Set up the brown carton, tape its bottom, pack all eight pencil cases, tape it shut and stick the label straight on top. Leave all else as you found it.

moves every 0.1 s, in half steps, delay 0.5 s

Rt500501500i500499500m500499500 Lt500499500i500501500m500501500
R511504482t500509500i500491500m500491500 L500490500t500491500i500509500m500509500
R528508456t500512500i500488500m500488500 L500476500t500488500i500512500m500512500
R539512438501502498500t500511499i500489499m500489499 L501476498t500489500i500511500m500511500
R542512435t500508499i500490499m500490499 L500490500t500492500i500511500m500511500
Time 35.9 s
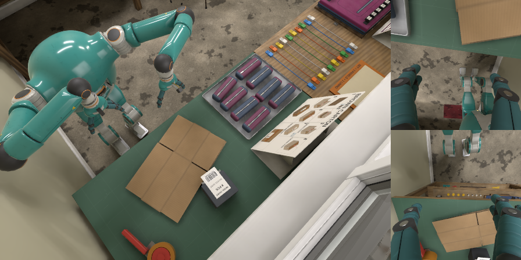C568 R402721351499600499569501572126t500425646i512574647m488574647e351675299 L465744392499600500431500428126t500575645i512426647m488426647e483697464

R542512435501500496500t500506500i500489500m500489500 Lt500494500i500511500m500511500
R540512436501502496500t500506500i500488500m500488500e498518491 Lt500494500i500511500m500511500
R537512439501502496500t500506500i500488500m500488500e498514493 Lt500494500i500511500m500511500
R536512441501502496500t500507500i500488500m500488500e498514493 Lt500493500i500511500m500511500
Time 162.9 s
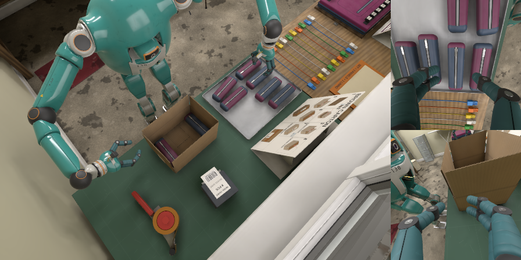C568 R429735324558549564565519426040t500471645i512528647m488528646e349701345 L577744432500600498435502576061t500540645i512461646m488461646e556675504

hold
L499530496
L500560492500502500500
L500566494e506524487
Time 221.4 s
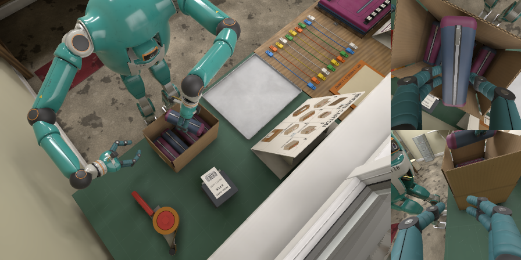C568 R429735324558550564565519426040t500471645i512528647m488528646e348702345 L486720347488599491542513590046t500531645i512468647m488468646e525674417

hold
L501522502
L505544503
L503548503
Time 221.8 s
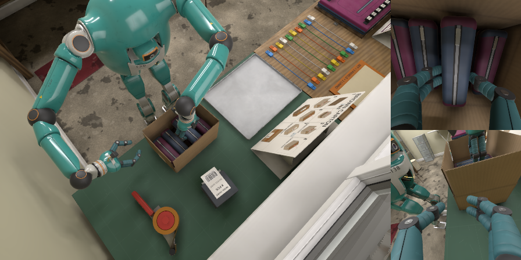C568 R429735324558550564565519426040t500471645i512528647m488528646e348703345 L486746347500600501571499571046t500531645i512468647m488468646e521683413

L503538503t500483496i500514497m500514497
L501522502t500494499i500505499m500505499
Lt500501500i500499500m500499500
Lt500502500i500498500m500498500
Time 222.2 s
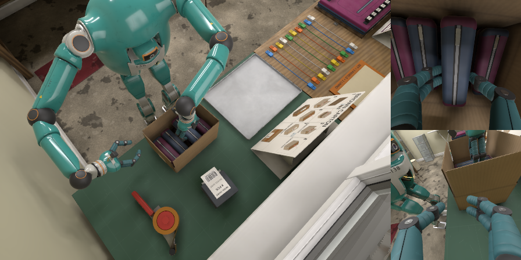C568 R429735324558550564565519426040t500471645i512528647m488528646e348702345 L487747347501600500570500571046t500531645i512468647m488468646e521684414

Lt500503500i500497500m500497500
L500502500t500503500i500497500m500497500
Lt500503500i500497500m500497500
Lt500503500
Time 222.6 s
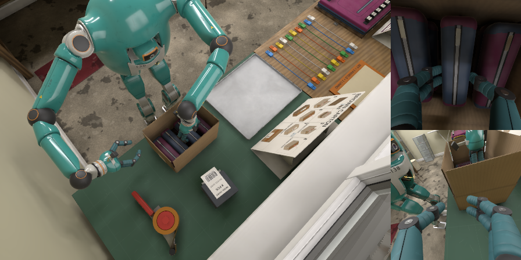C568 R429735324558550564565519426040t500471645i512528647m488528646e348703345 L487755348501600500570500571046t500532645i512468647m488468647e522688414

Li500498500m500498500
L500500500500502500500i500498500
Lt500503500
hold
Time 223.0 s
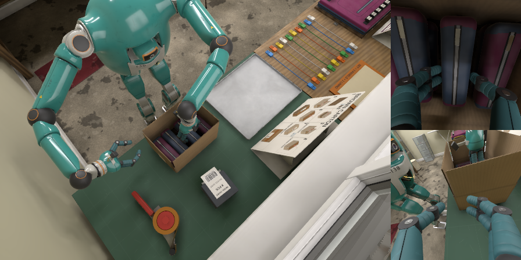C568 R429735324558550564565519426040t500471645i512528647m488528646e348702345 L487755348501600500570500571051t500534645i512466647m488466647e522689414

hold
Lm500501500
Re505520503 Lm500501500
Re509536506 Li500500501
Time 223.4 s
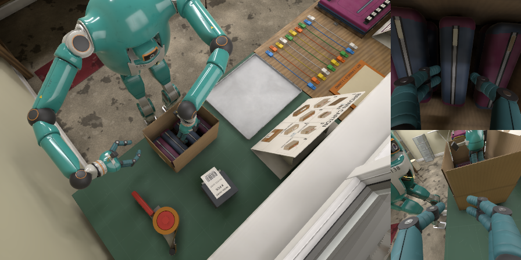C568 R429735324558550564565519426040t500471645i512528647m488528646e348703345 L487756348500600500571500571055t500536645i512463647m488463646e522689414

Re511540507 Li500501500
Re513538507 Li500501500
Re514536508
Re515532506
hold
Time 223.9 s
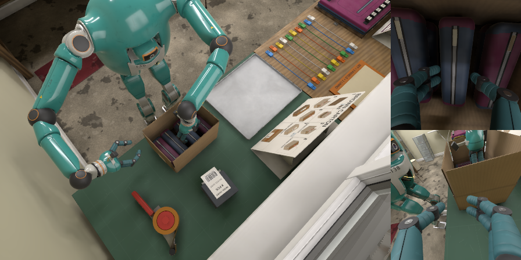C568 R429735324558550564565519426040t500471645i512528647m488528646e349704345 L487755348500600500571500570055t500536645i512463647m488463646e522688414

hold
Lt500503501
hold
hold
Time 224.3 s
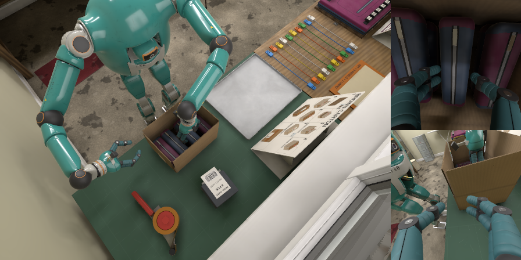C568 R429735324558550564565519426040t500471645i512528647m488528646e351712347 L487755348500600500571500570055t500536645i512463647m488464647e521688414

R470500535 L502470501
R438500569 L499436498
R422498583 L485400488
R422498583 L474392481t500499500e473440485
R425500581 L481428485e476456488
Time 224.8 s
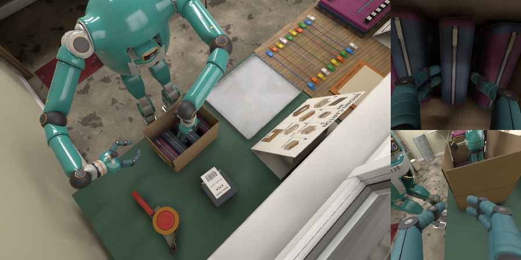C568 R429735324558550564565519426040t500471645i512528647m488528646e352714347 L487755348500600500571500570055t500536645i512463647m488464647e521688414

R427500582 L493476494
R427500582
R427500582
R425500581
